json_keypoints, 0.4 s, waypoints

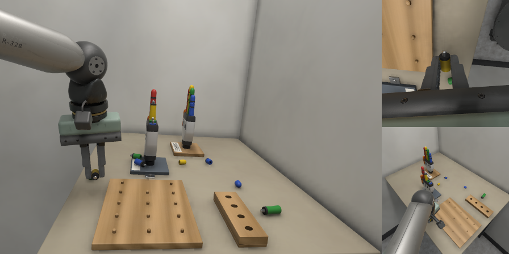R 486 -91 50, 8 15 -99, -98 -15 -10, 15. Base. Camera 577 -678 281, 17 96 -20, 98 -15 10
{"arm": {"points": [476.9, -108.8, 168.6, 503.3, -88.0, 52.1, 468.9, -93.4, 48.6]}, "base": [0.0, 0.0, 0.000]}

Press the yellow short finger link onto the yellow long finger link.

{"arm": {"points": [468.0, -78.2, 196.2, 518.6, -55.5, 89.3, 502.5, -65.4, 81.5]}, "base": [0.0, -0.1, 0.000]}
